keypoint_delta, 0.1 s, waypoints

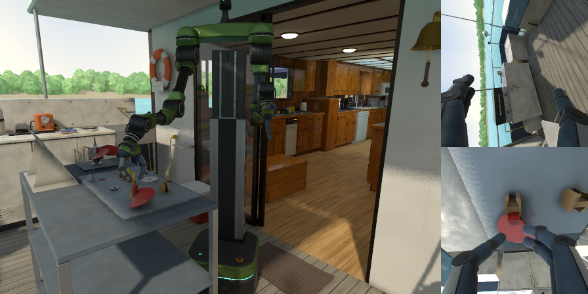R -352 339 1062, 23 94 -26, 74 1 67, 27, tips 0 -23 145, 12 22 146, -12 21 147. L 225 125 1181, -1 37 -93, 1 93 37, 126, tips 0 75 145, 12 -74 147, -12 -74 147. Base. Camera 456, 0 20 98, 100 0 0

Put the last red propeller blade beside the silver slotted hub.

R501508499494500499502500505t500499500i500500500m500501499 L500500501499499500500499499i500500500m500500500 B500499500
